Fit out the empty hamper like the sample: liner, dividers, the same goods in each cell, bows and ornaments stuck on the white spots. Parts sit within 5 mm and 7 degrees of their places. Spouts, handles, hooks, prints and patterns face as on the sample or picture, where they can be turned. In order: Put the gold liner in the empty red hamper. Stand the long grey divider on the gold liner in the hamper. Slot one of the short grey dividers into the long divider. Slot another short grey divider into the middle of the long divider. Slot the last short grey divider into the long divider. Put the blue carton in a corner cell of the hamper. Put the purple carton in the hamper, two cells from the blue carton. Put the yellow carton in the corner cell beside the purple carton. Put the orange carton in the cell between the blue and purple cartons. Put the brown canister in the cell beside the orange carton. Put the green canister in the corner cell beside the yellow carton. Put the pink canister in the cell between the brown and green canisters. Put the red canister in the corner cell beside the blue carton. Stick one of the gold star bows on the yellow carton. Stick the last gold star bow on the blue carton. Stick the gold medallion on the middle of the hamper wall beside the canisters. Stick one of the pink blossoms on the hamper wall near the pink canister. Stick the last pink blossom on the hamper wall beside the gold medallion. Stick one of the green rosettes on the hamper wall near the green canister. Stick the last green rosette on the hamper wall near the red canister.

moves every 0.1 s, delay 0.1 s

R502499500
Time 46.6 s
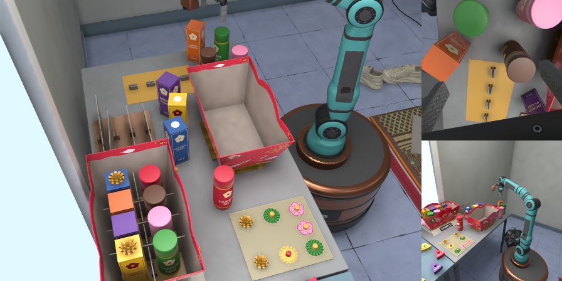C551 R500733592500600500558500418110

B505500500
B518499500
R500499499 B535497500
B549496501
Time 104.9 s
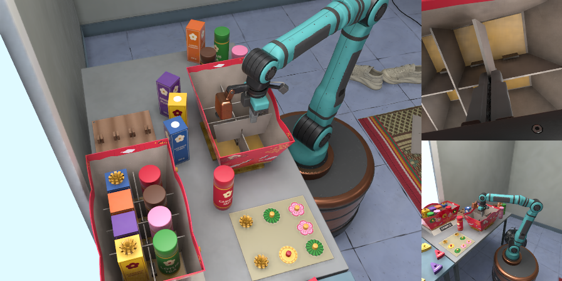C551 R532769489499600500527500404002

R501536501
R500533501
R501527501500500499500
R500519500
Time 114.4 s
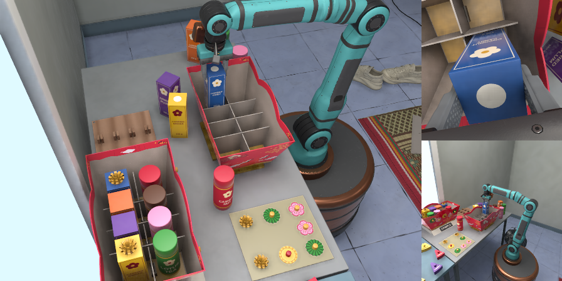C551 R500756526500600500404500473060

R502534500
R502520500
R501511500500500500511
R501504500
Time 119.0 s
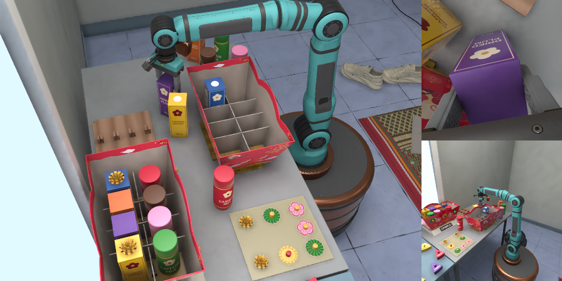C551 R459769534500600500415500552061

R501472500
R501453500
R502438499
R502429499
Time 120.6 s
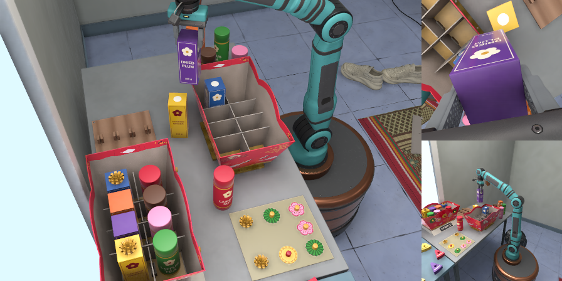C551 R485710513500600501401500512061

R557513454500479500500
R555522455500479500500
R550532458500480500500
R544543463499481500500
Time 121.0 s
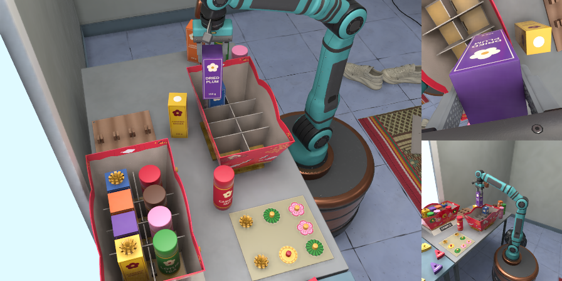C551 R502716499499600501401499489061

R534553472499484499500
R521561484499488499500
R510559493
R504549498500497500500
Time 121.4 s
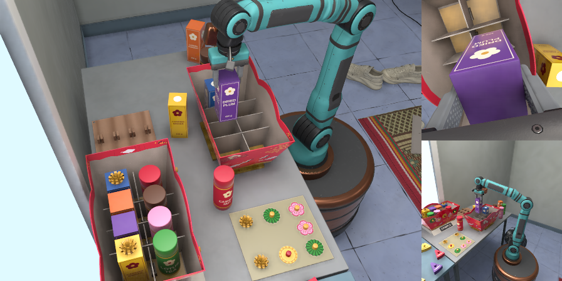C551 R510733492500600500403500475061

R502532500
R502516500
R501506501
hold
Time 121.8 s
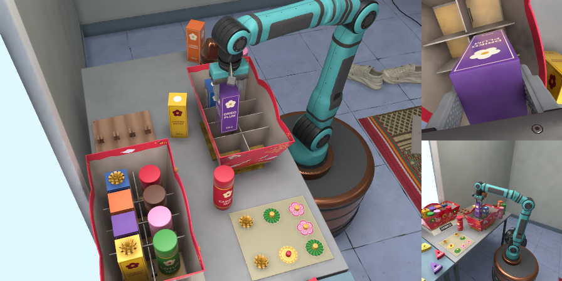C551 R510742491500600500403500474061

hold
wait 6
R501505501
R501514501
R501529501
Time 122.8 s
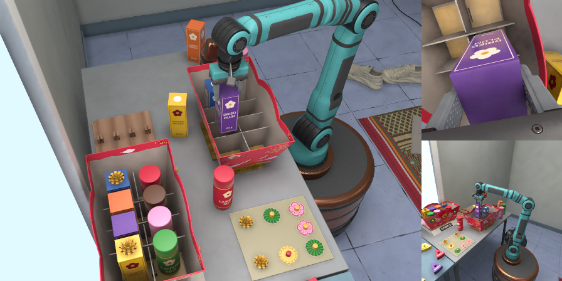C551 R510743491500600500403500474061

R501542501
R501552500
R501554501
R501546501
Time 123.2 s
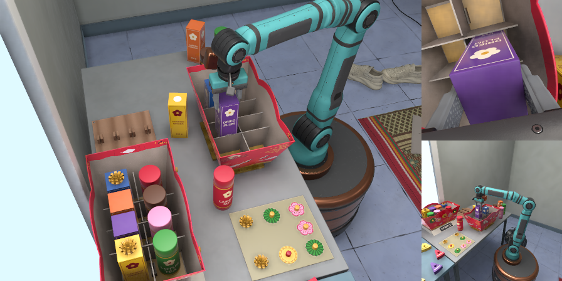C551 R510756491500600500403500474061

R501534501
R501520501
R501510500500500500511
R501504500
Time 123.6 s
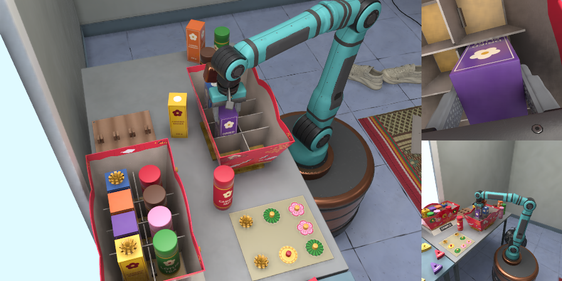C551 R510767492500600500403500474061

hold
hold
R501499501
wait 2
R501492501
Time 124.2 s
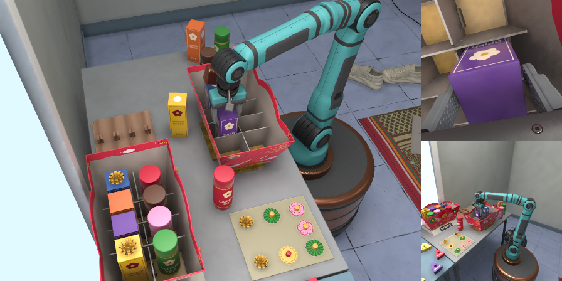C551 R510768492500600501403500474072

R501483501
R500467500
R499455501
R490448505500503500500
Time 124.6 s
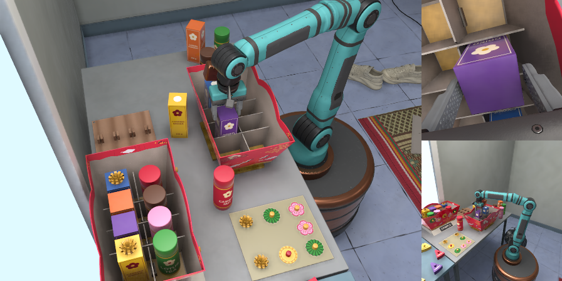C551 R510760492500600500403500474072

R479449510500506500500
R464457516500509500500
R452467521500510500506
R443478525500511500500
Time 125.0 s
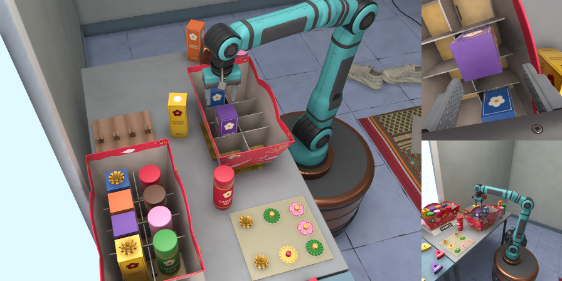C551 R501746495500600500402500481078

R438488527500512500500
R437499527500512500500
R439508525500512500500
R445521522500511501500
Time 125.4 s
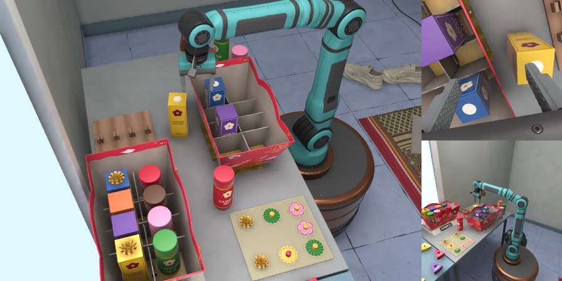C551 R482744503501600500400501494078

R453530518500509501500
R469532513500506501500
R483527507
R494517503
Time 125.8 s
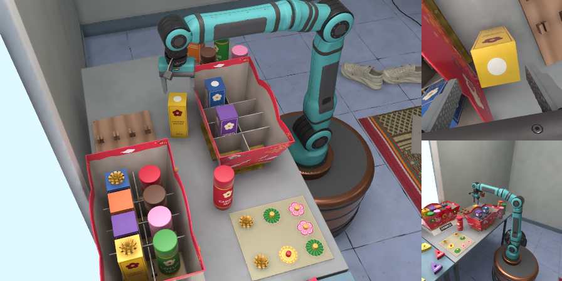C551 R469753508500600500400500502078

hold
hold
hold
hold
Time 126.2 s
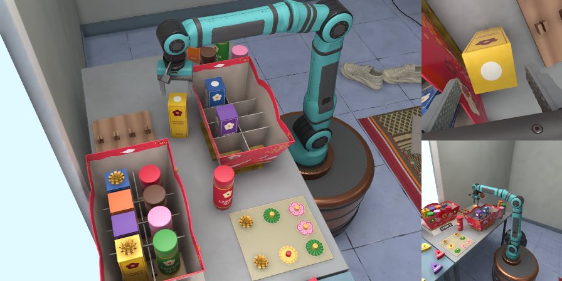C551 R469756508500600500400500502078

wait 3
R502499500
hold
hold
R502504500
R501512500
R501525500
R501534500500500500495
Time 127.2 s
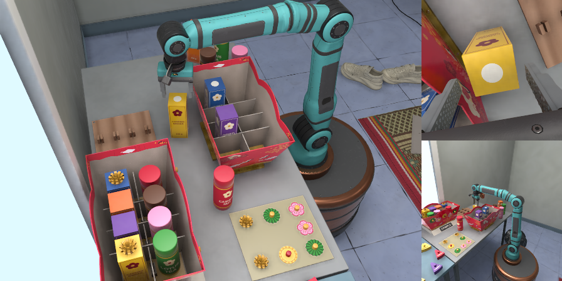C551 R469759508500600500400500502078

R501534500
R501527500500500500495
R501516500
R502507500500500500495
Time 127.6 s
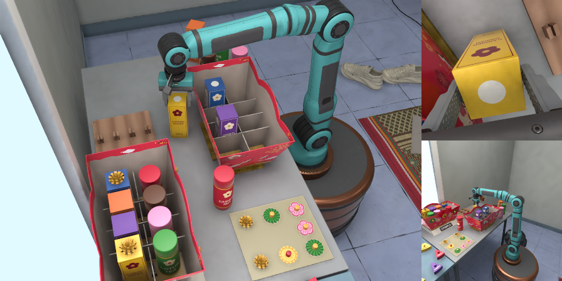C551 R469769508500600500400500502068

hold
R502499500500500500495
hold
hold
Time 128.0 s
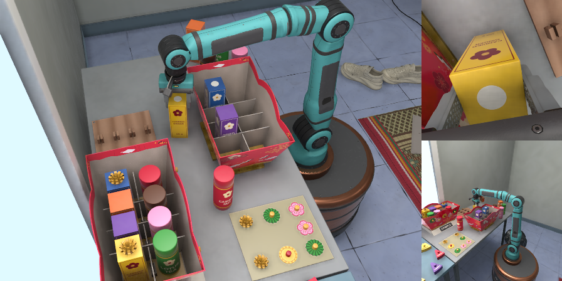C551 R469769508500600500400500502061

R501491500
R501480500500500500495
R501461501
R501445501
R501433500
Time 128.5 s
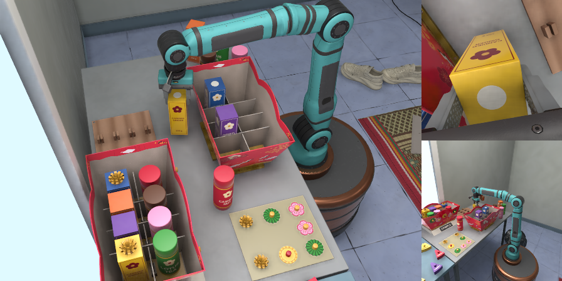C551 R469760508500600500400500502061

R501427500
R501424500500500500504
R502423500
R507423501
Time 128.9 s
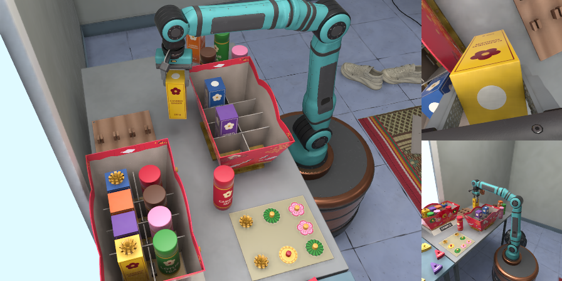C551 R469738508500600500400500502060

R513427500
R526438492500499500500
R539451482500498500500
R550466470500494500500
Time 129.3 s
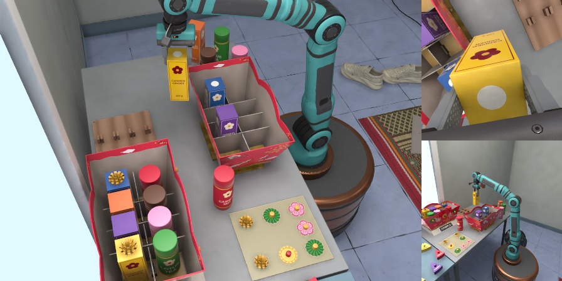C551 R474717507500600500400500502060

R557479461500491500500
R559491456500488500500
R560498453499487500500
R560503452499487500500
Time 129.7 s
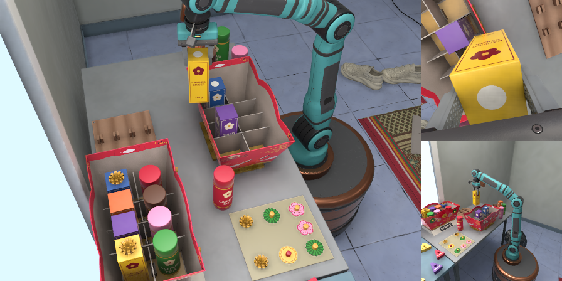C551 R492713494500600501400500491060

R559507452499487500500
R556513453499488500500
R551518456500489500500
R538522468500492499500
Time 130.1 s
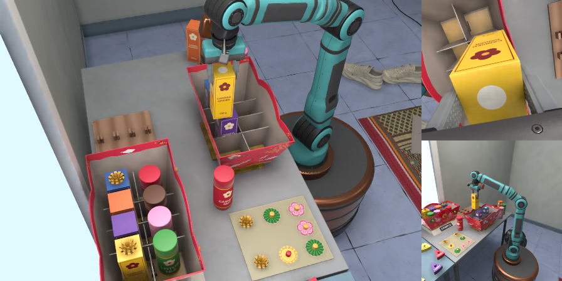C551 R509716479499600500403499478060

R524522480
R512516491
R505509497
hold
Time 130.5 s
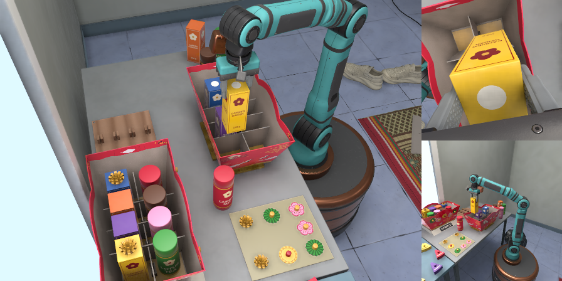C551 R515722473500600500404500474060

hold
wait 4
R500499502
hold
hold
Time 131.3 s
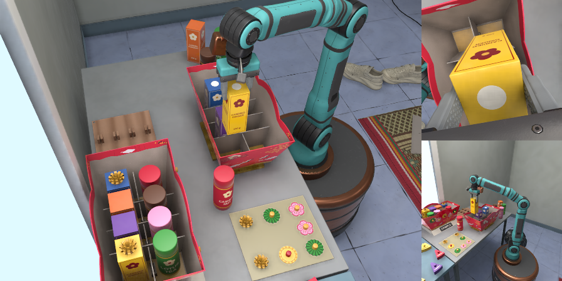C551 R515722473500600500404500474060

hold
hold
R501505500
R500513500
R500529500
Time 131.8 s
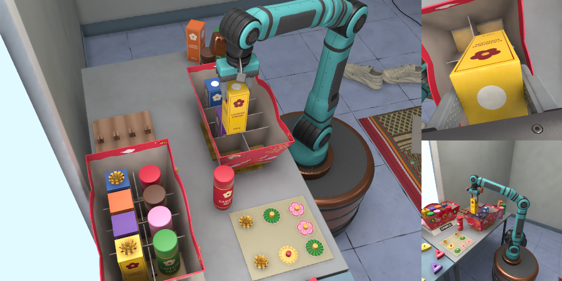C551 R515724473500600500404500474060

R500542501
R501553501
R501558501
R501561502
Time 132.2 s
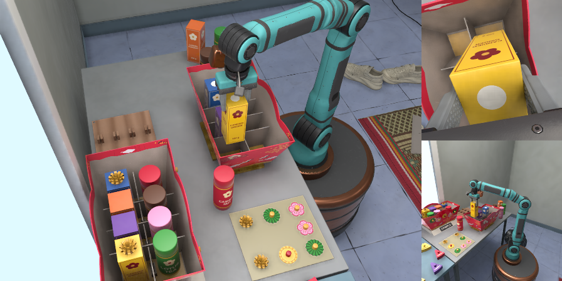C551 R515739473501600500404501474060

R501562502
R500561503
R501557504
R500546504
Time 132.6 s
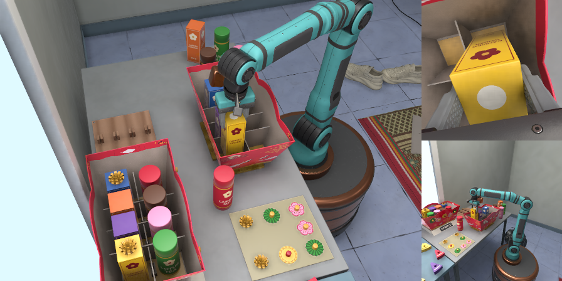C551 R515758474501600500404501474060

R501534502
R501520501
R501511501500500501511
hold
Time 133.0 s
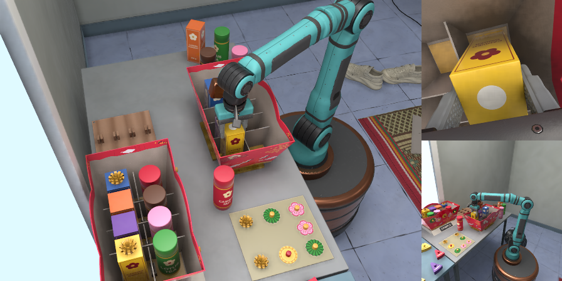C551 R515768474500600500404500474060

hold
hold
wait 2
R501491500
R500481501
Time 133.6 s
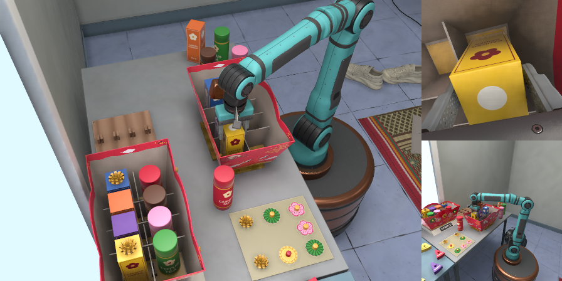C551 R515768474500600500404500474071

R500466503
R499456508
R495456524
R491462542
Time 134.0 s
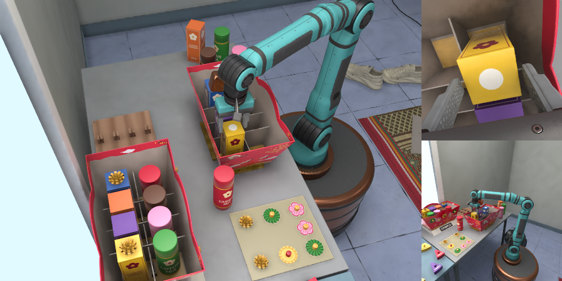C551 R514757476500600500404500474071

R487473559
R485481569500502500500
R484489574500504500500
R483493575500508500506
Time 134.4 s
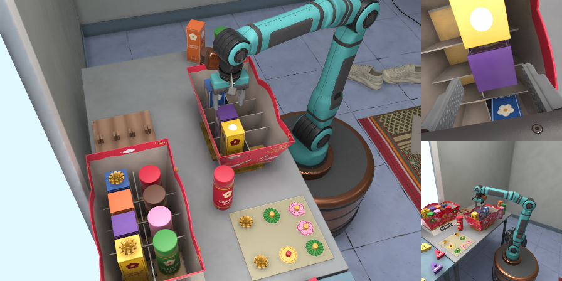C551 R510749496500600500403500475071

R483496576500510500500
R484497576500512500500
R483499576501513500500
R483499576501514500500
